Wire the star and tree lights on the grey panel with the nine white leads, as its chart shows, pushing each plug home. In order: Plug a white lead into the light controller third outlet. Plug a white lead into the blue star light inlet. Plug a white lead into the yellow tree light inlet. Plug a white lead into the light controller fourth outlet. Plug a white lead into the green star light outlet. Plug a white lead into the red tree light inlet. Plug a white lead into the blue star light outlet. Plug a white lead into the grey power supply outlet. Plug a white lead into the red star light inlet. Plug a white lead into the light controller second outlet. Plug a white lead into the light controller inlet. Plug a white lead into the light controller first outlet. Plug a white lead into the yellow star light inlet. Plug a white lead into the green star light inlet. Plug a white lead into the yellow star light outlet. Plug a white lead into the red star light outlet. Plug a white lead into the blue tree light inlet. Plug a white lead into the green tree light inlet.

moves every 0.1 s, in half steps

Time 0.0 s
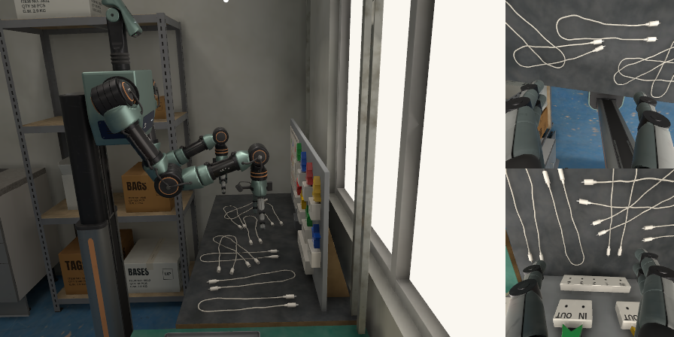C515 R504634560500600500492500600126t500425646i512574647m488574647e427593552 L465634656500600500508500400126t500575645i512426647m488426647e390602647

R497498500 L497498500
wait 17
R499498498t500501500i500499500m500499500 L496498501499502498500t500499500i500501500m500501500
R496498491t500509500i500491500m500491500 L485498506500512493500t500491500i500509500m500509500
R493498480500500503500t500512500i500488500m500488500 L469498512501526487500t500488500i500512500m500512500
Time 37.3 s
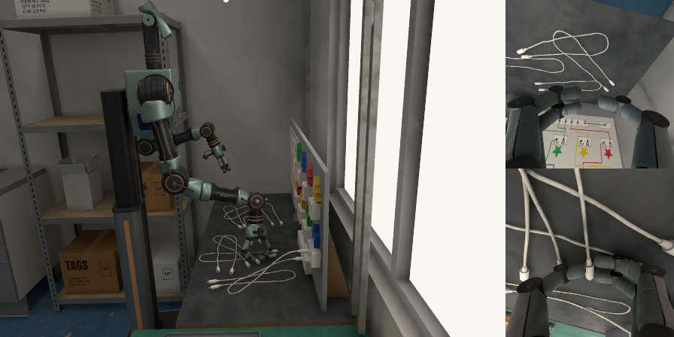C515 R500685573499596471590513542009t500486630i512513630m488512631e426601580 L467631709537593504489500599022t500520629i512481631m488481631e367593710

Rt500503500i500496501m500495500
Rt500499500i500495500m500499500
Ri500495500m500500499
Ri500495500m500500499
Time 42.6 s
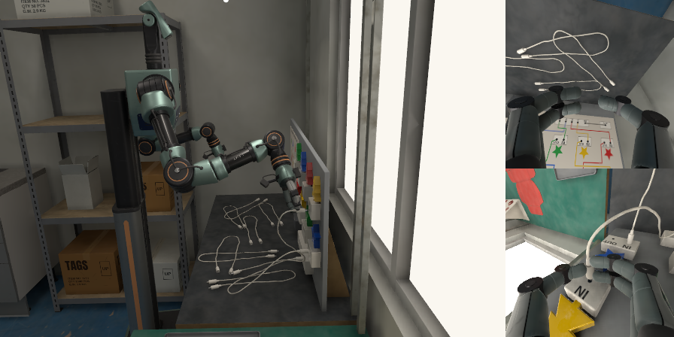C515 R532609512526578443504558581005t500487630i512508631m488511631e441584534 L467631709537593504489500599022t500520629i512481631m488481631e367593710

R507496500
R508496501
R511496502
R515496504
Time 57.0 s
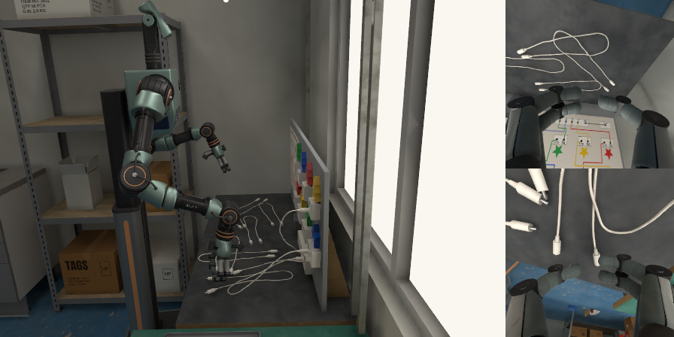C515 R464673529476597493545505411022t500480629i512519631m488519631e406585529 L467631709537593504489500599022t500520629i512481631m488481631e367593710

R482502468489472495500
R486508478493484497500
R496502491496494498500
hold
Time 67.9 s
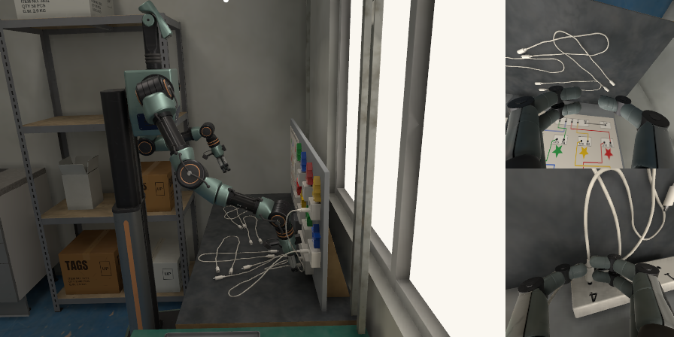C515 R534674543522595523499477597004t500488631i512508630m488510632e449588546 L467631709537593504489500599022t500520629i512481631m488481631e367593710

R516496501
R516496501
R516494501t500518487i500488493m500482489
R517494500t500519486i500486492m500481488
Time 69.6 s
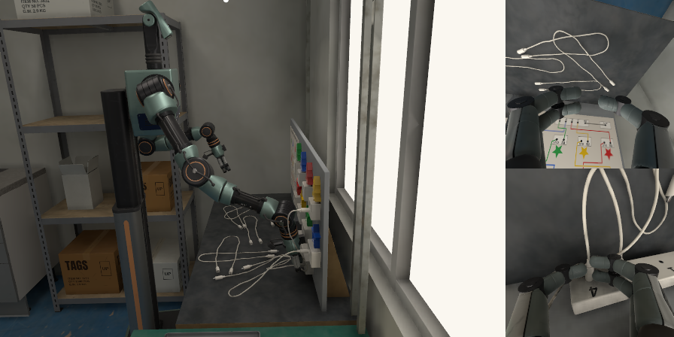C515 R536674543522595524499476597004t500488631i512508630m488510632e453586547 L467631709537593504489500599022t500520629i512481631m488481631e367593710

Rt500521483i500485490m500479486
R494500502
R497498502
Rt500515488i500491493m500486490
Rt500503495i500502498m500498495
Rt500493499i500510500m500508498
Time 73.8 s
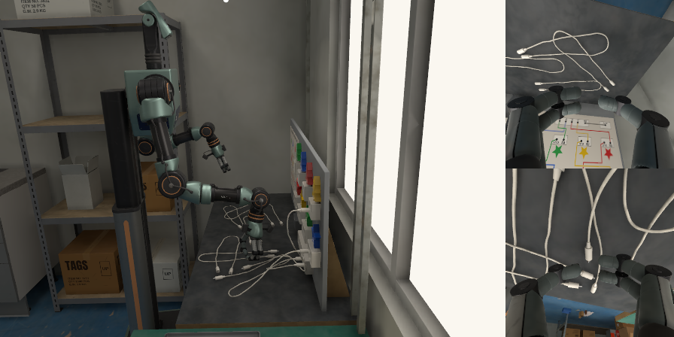C515 R492675561477597487549500413022t500480630i512519631m488519631e427600564 L467631709537593504489500599022t500520629i512481631m488481631e367593710

Rt500488500i500513500m500512500
Rt500484506i500520510m500520510
Rt500480514i500525516m500525516
Rt500482514i500519513m500519513
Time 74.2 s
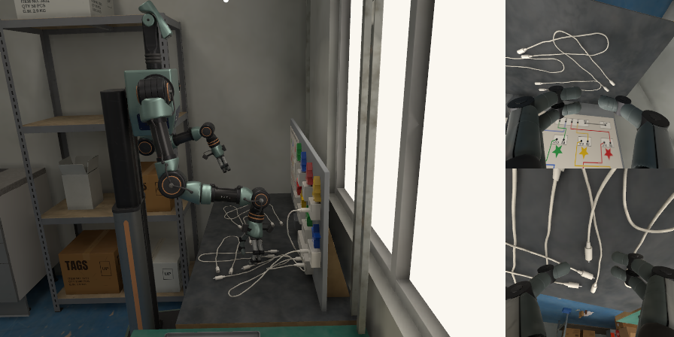C515 R492675561477597487549500413064t500461639i512542644m488542643e427600564 L467631709537593504489500599022t500520629i512481631m488481631e367593710

hold
hold
hold
hold
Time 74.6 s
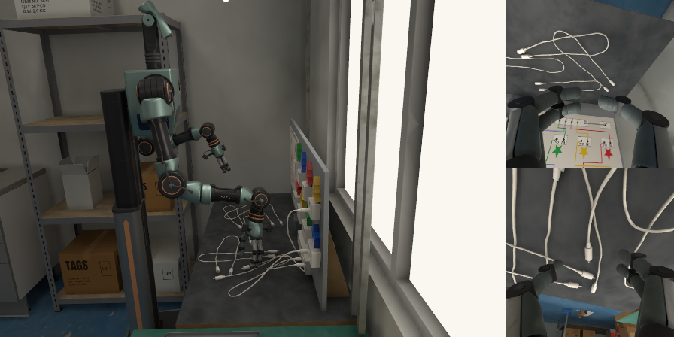C515 R492675561478597487549500413079t500452646i512548646m488548646e427600564 L467631709537593504489500599022t500520629i512481631m488481631e367593710

Rt500499500
R495500504503500498500
R486498518525504490500
R473500531543508481500
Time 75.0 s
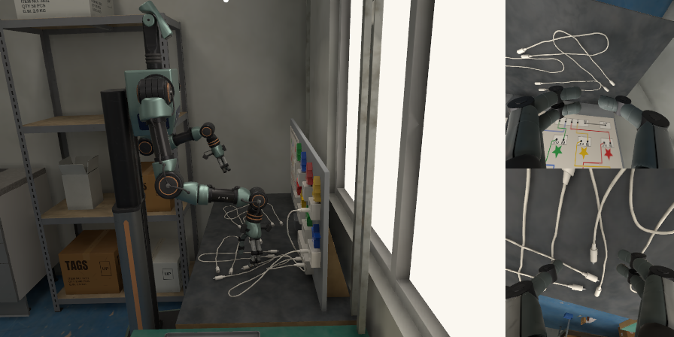C515 R490675564482598497548506412080t500451646i512548646m488548646e425600562 L467631709537593504489500599022t500520629i512481631m488481631e367593710

R472508533537508486500
R477520529520506493500
R492524516508502497500
R500524500
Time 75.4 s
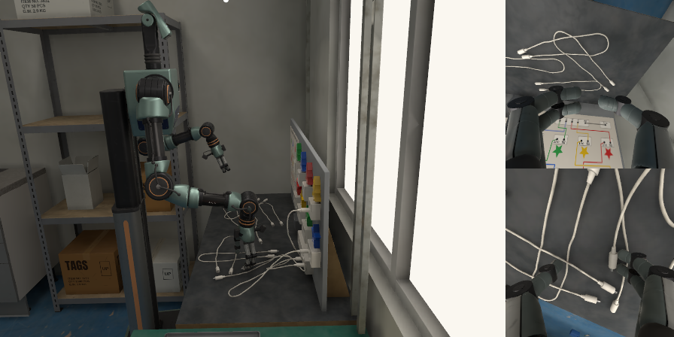C515 R487679568487599511546515412080t500451646i512548646m488548646e418600557 L466631709537593504489500599022t500520629i512481631m488481631e367593710

R506514491
R505504486
R505500486
R506500484
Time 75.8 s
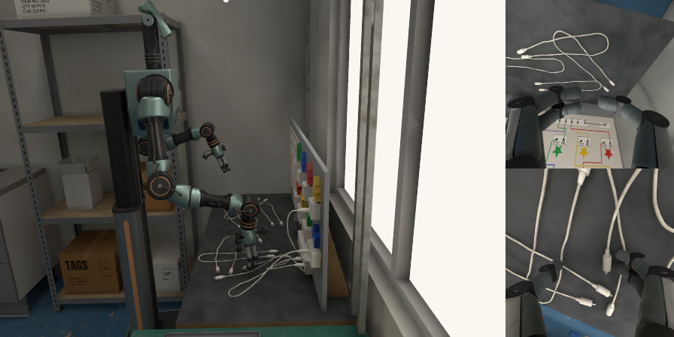C515 R488680566488599511546515412079t500451646i512546646m488548646e420599556 L466631709537593504489500599022t500520629i512481631m488481631e367593710

R507500485i500503501
R507498485
R503488493i500504501
R500480497t500504500i500496497m500495499
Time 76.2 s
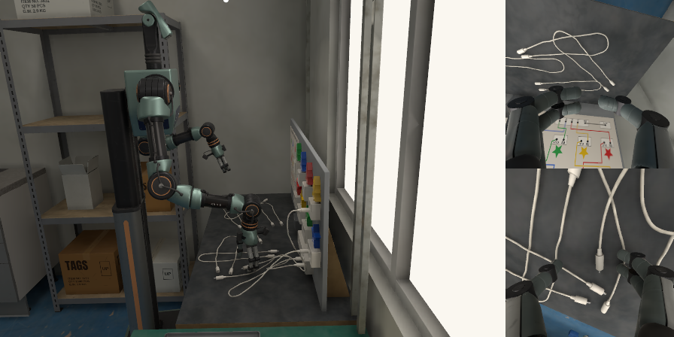C515 R490679564488599511546515412080t500451646i512548647m488548646e421599555 L467631709537593504489500599022t500520629i512481631m488481631e367593710

R499482498498500501500t500510493i500490491m500487489
R499490498495500504500t500512489i500488489m500487488
R502496499492500503500t500510488i500488487m500488487
R502498499492498503500t500510489i500489491m500490492
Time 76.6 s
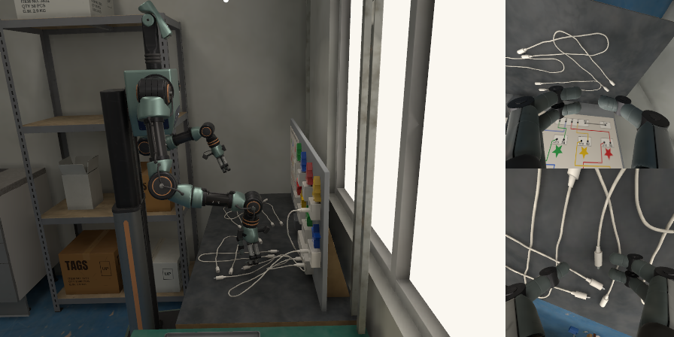C515 R490677563486599507546513412051t500464635i512532634m488532633e421599555 L467631709537593504489500599022t500520629i512481631m488481631e367593710

R502498499492498503500t500508493i500490494m500490496
R502498499491500504500i500491498m500491498
R502498499491500504500t500503499i500494499m500495500
R500498497491500504500t500503500i500495500m500495500
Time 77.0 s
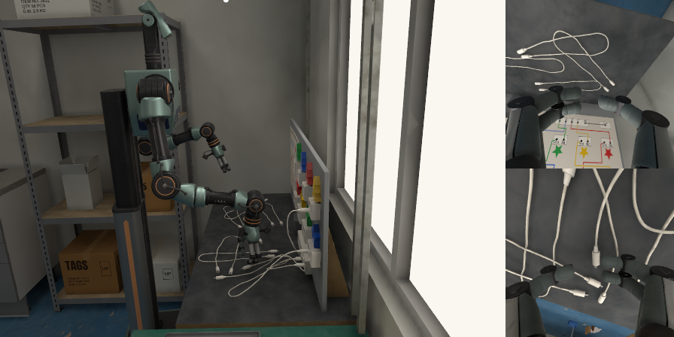C515 R490677563483599502546510412035t500471629i512523631m488523630e423599558 L467631709537593504489500599022t500520629i512481631m488481631e367593710

R500498497491498504500t500506501i500496500m500496500
R502498499491498504500t500506500
R502498499491500504500i500498500
R500498497490500503500t500504500
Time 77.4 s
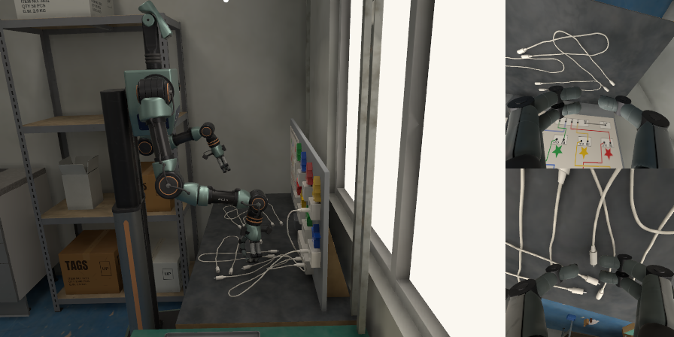C515 R491677562480598495546505411025t500477629i512520630m488519630e426600561 L467631709537593504489500599022t500520629i512481631m488481631e367593710

R500498497490500503500t500500499i500499500m500499500
R500498497492500503500t500504498i500495498m500495498
R502498496492500503500t500501500i500499500m500499500
Rt500504499i500497499m500497499
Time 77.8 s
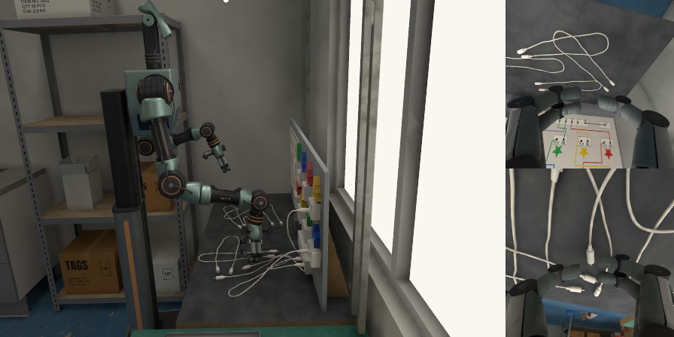C515 R491677561478597489546500411020t500480629i512517630m488517630e427600563 L467631709537593504489500599022t500520629i512481631m488481631e367593710

R500500500497500502500t500500501i500502501m500502501
R500500500498500501500m500502501
R500498500
hold
R497500500
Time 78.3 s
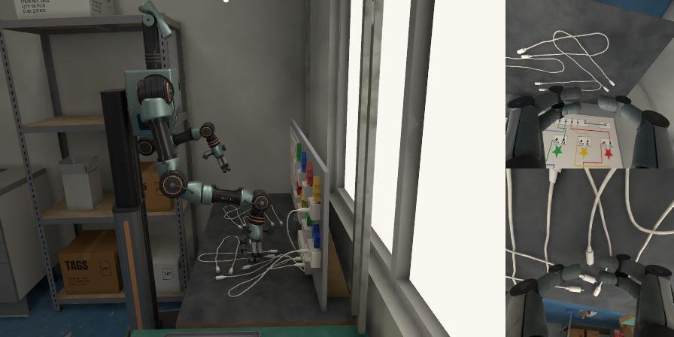C515 R492677561477597488546500411021t500480629i512518630m488518631e428600564 L467631709537593504489500599022t500520629i512481631m488481631e367593710

R499514498
R499530498
R499534498
R497530500
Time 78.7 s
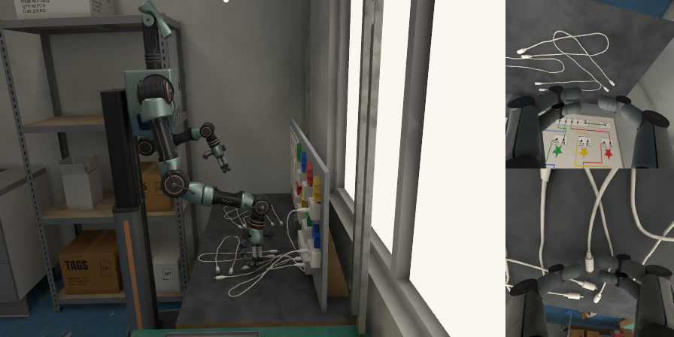C515 R492681561477597488546500411021t500480629i512519630m488518631e430600565 L467631709537593504489500599022t500520629i512481631m488481631e367593710

R497522500
R498516501
hold
R498502501
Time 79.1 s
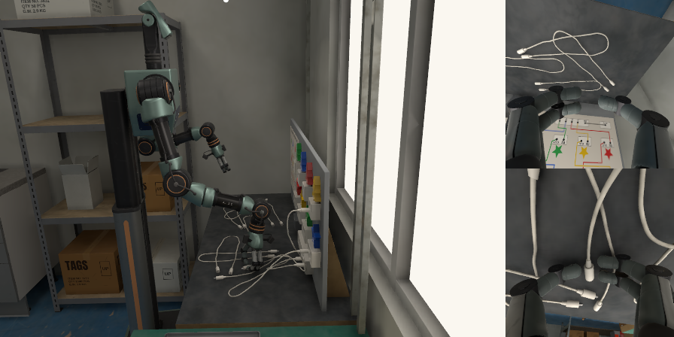C515 R492686561477597488546500411021t500480629i512518629m488518631e431600566 L467631709537593504489500599022t500520629i512481631m488481631e367593710

hold
Rt500505500i500496501m500495500
hold
Rt500505500m500495500
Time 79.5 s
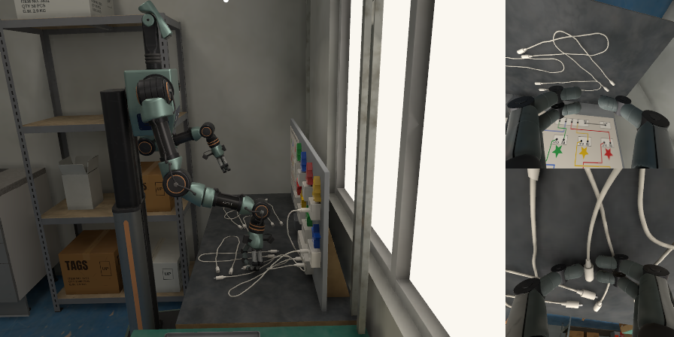C515 R492686561477597488546500411013t500484629i512515629m488515631e431600566 L467631709537593504489500599022t500520629i512481631m488481631e367593710

Rt500503500i500496501m500495500
Rt500503500i500496501m500495500
Rt500503500m500495500
Rt500498500i500496501m500500499
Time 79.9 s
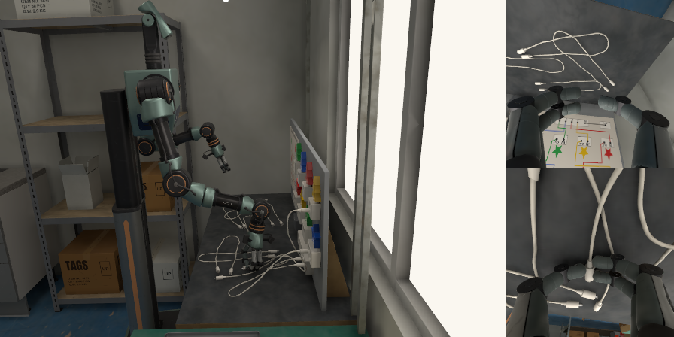C515 R492686561477597488546500411007t500487630i512511630m488511631e431600566 L467631709537593504489500599022t500520629i512481631m488481631e367593710

Ri500496501m500501500
Ri500496501
Rt500504498i500499500m500496499
R496496501t500506498
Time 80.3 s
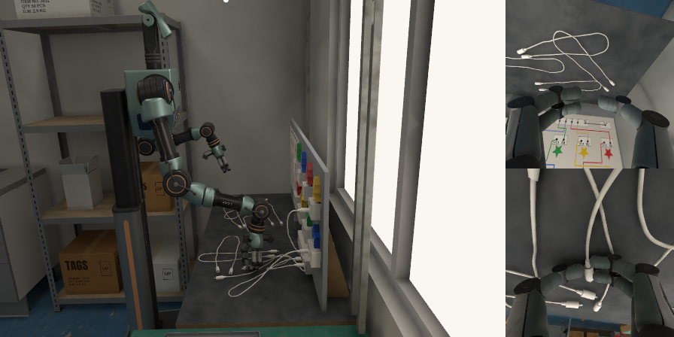C515 R492686561477597488546500411007t500485629i512508630m488510631e431600566 L467631709537593504489500599022t500520629i512481631m488481631e367593710

R496490501i500500499m500495498
R497478500t500505498i500499499
R499466498t500505498i500497499m500495498
R499460498t500506497i500497498m500494497
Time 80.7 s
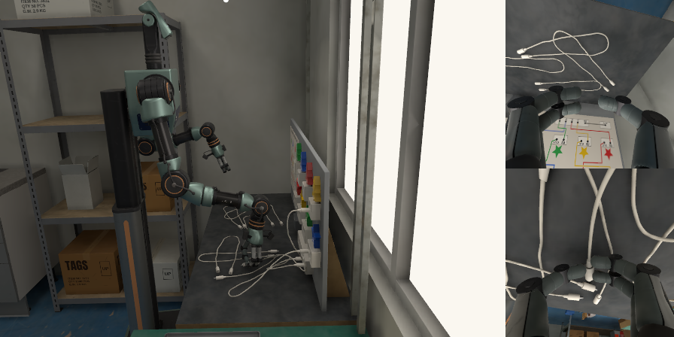C515 R492681561477597488546500411006t500487629i512509630m488511631e430600565 L467631709537593504489500599022t500520629i512481631m488481631e367593710

R497460500i500496498
R497468500t500507497m500493497
R498482501
Rt500508496i500495498m500492496
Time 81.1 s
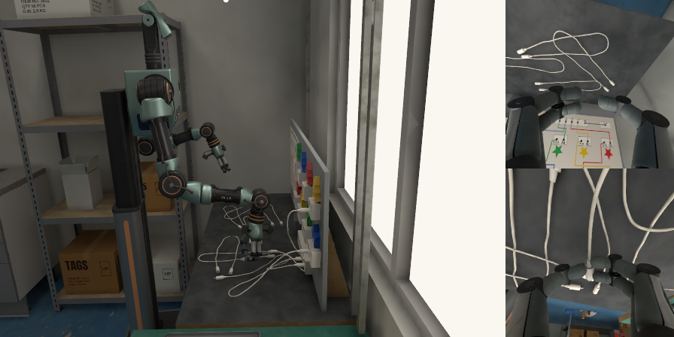C515 R491676561477597488546500411005t500487630i512509630m488511632e428600564 L467631709537593504489500599022t500520629i512481631m488481631e367593710

hold
Rt500509495i500494497m500490495
hold
R493498500500496500500t500510493i500493496m500489494
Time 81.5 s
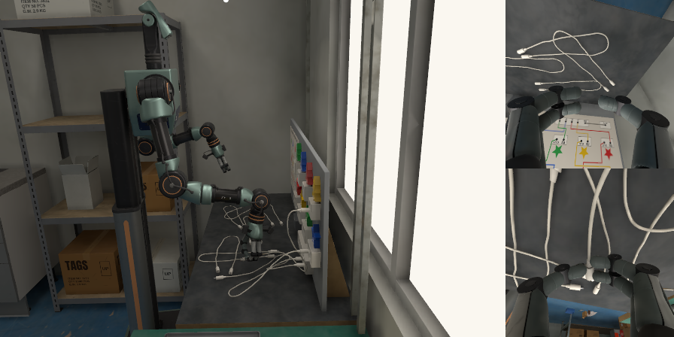C515 R492676561477597488546500411005t500487630i512508630m488511632e428600564 L467631709537593504489500599022t500520629i512481631m488481631e367593710

R470492499500486500500
R441486500500474500500t500512493i500493496
R417474501500456500500
R408464499500442500500t500513492i500492495m500488493
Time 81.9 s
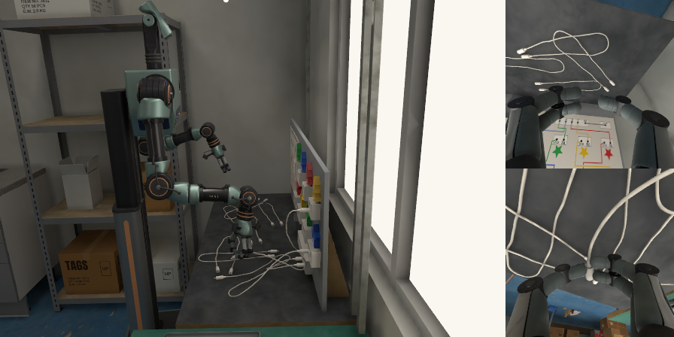C515 R480672561481597483565500424005t500488630i512508630m488511632e416601563 L467631709537593504489500599022t500520629i512481631m488481631e367593710

R417446494500434500500
R439432490498430501500t500514491i500491495m500487493
R465422486498428501500m500486492
R487422485498428501500t500515490i500490494
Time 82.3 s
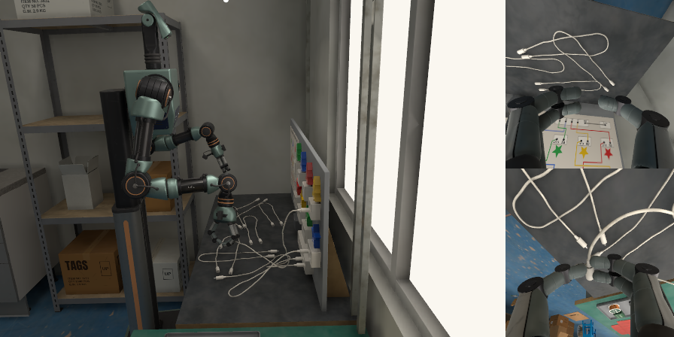C515 R469659559491597475594499465005t500488630i512508630m488511632e397598561 L466631709537593504489500599022t500520629i512481631m488481631e367593710

R507424483498430501500m500485491
R519430482498430501500t500516489i500489494
R533436481498430501500m500484491
R543450481498430501500
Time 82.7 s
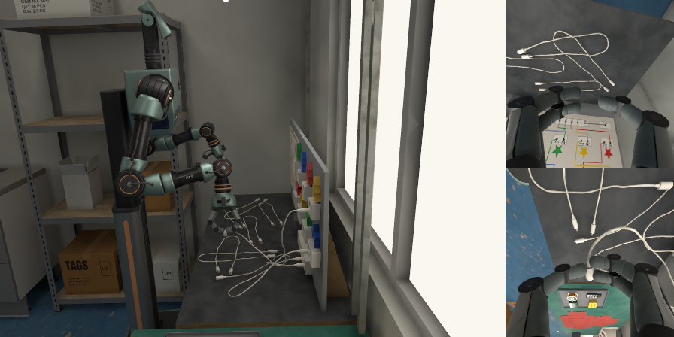C515 R474645556504596473599500513004t500488630i512508630m488511632e394595552 L466631709537593504489500599022t500520629i512481631m488481631e367593710

R559464482500430500500
R567478484500430500500
R573492485500430500500t500517488i500488493
R574502486499430498500t500516489i500489493
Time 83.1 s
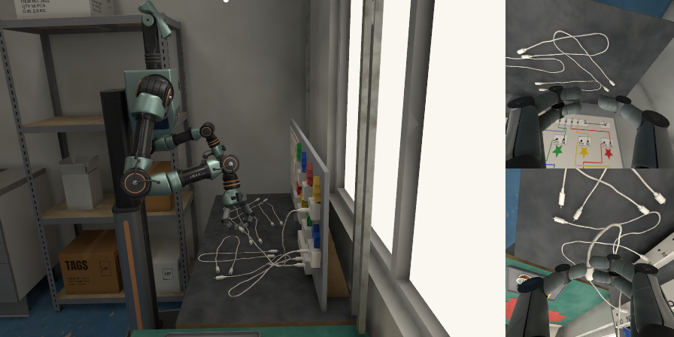C515 R488641552516596478581500559004t500488631i512507630m488511632e402593542 L467631709537593504489500599022t500520629i512481631m488481631e367593710

R577508487499430498500
R578510486499428498500
R584510486499428498500t500518487i500488492m500483490
R588512486500430500500t500520485i500486491m500481488
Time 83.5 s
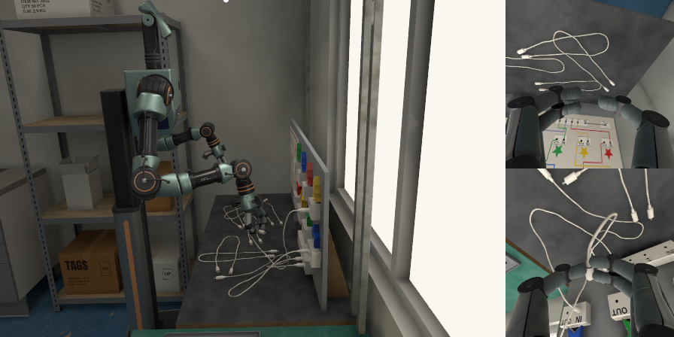C515 R505644550525596488542500591004t500488631i512507630m488511632e412591537 L466631709537593504489500599022t500520629i512481631m488481631e367593710

R596512485502432499500t500521484i500485490m500480488
R596512485500438497500m500480487
R582510490499452498500t500522483
R561506496499468498500
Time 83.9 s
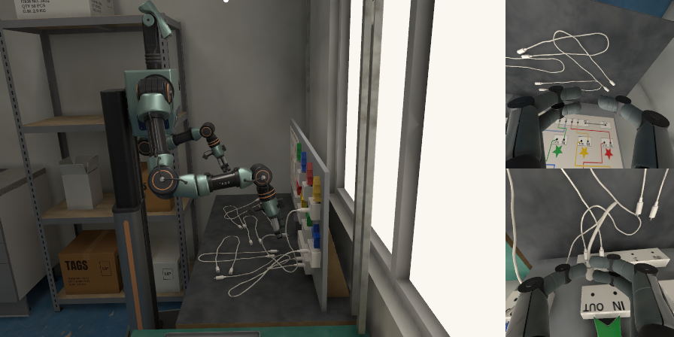C515 R522647547528596498507500600004t500488631i512507630m488511632e426591538 L467631709537593504489500599022t500520629i512481631m488481631e367593710

R532502499499482498500
R507498500
Rt500519486i500487492m500482489
Rt500516488i500489493m500484491
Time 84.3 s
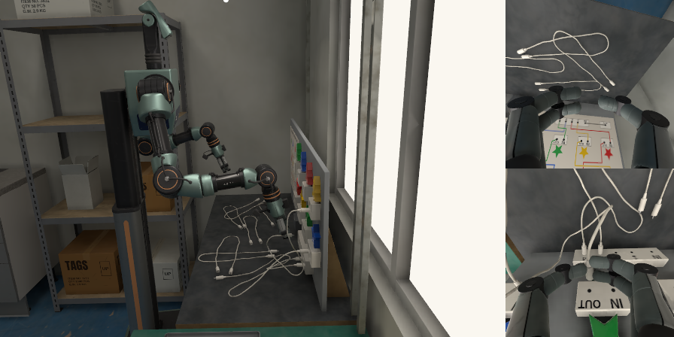C515 R526647547528596500499500600004t500488631i512507630m488511632e430591540 L467631709537593504489500599022t500520629i512481631m488481631e367593710

hold
hold
R500500500
hold
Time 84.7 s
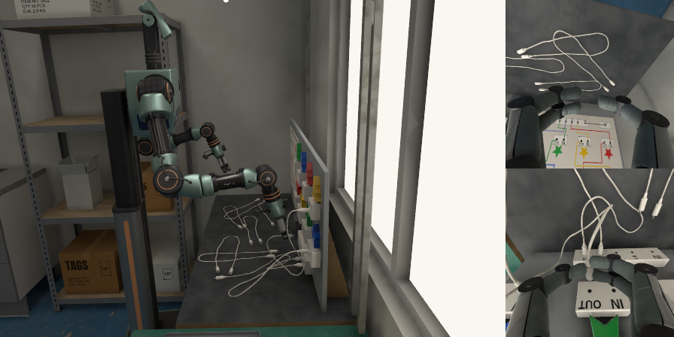C515 R526647547528596500500500600004t500488631i512507630m488511632e430591540 L467631709537593504489500599022t500520629i512481631m488481631e367593710

hold
hold
R510496500502502499500
R524494500
R530492501
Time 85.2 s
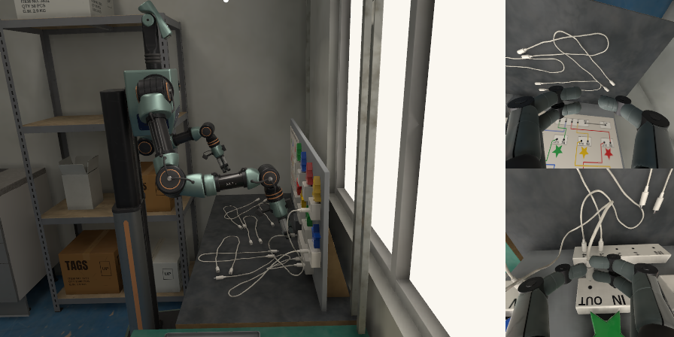C515 R529647546529596500500500600004t500488631i512507630m488511632e432591541 L467631709537593504489500599022t500520629i512481631m488481631e367593710

R527496500
R519498499
R512496499
R507496500
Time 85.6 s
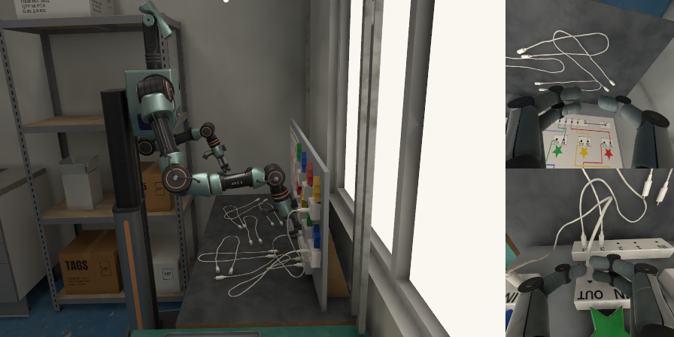C515 R533647546529596500500500600004t500488631i512507630m488511632e437591543 L467631709537593504489500599022t500520629i512481631m488481631e367593710

R510496500
R513496501
R516496501t500518487i500488492m500483490
R517494503t500519486i500487491m500482489
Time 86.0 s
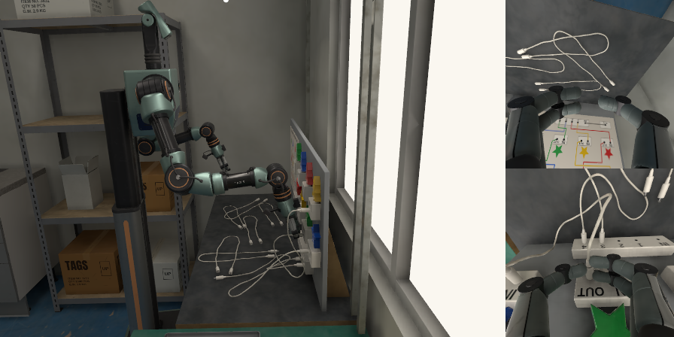C515 R535646546528596500501500600004t500488631i512507630m488511632e439591544 L466631709537593504489500599022t500520629i512481631m488481631e367593710

R518494502t500521484i500485490m500480488
R521494502t500522483m500479487
R521494502
hold
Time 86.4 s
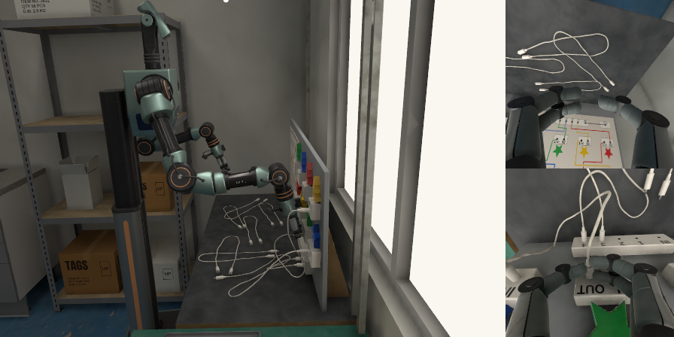C515 R537646546528596500501500600004t500488631i512507631m488511632e441591545 L466631709538593504489500599022t500520629i512481631m488481631e367593710

hold
hold
hold
R506496501
R498496501
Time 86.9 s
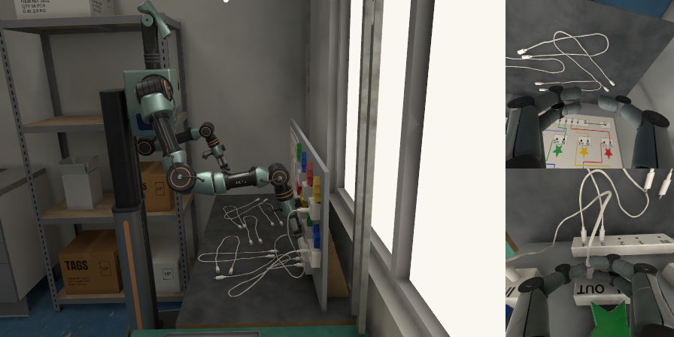C515 R537646546529596500501500600004t500488631i512507631m488511633e441591545 L466631709538593504489500599022t500520629i512481631m488481631e367593710

R494498502
R491498501
hold
hold
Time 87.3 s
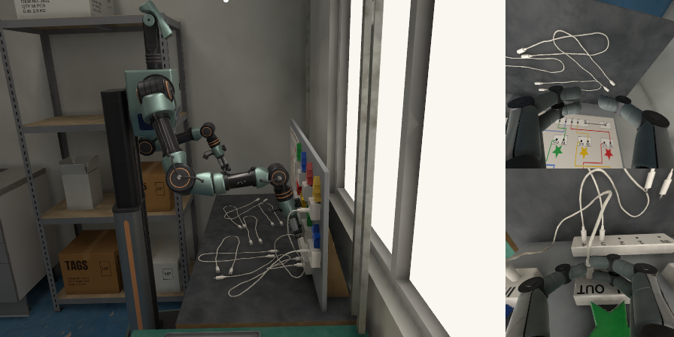C515 R537646546529596500501500600004t500488631i512507631m488511633e440591544 L467631709537593504489500599022t500520629i512481631m488481631e367593710

R496498501
R498498501
Rt500516488i500490492m500485490
Rt500503496i500502497m500498495
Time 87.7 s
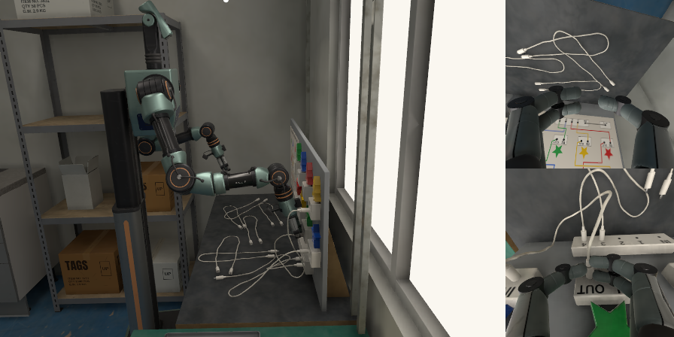C515 R537646546529596500501500600004t500488631i512507631m488511633e440591544 L467631709537593504489500599022t500520629i512481631m488481631e367593710

Rt500493499i500511500m500507498
Rt500491499i500512500m500508498
Rt500490500i500511501m500509500
Rt500496500i500505500m500504500
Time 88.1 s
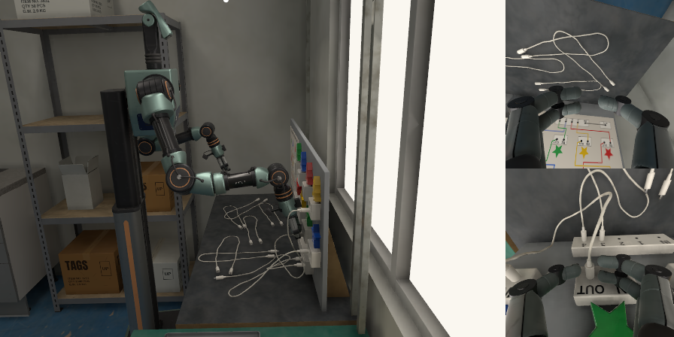C515 R536646546529596500500500600023t500479630i512519630m488519630e440591544 L467631709537593504489500599022t500520629i512481631m488481631e367593710

R498496501i500501500
Rt500501500
hold
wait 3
R480480500
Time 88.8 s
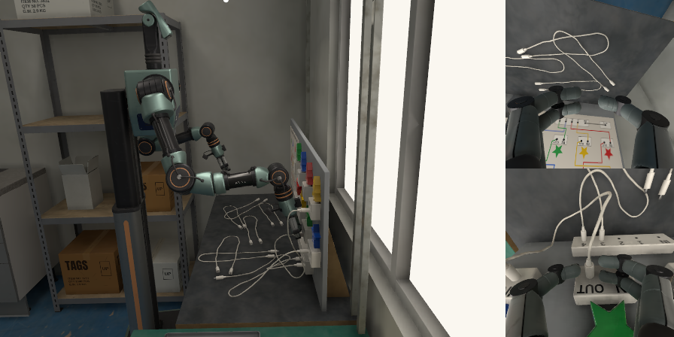C515 R536646546529596500500500600022t500480629i512519630m488519630e440591544 L467631709537593504489500599022t500520629i512481631m488481631e367593710

R461462504
R442450519
R436448541
R446448569
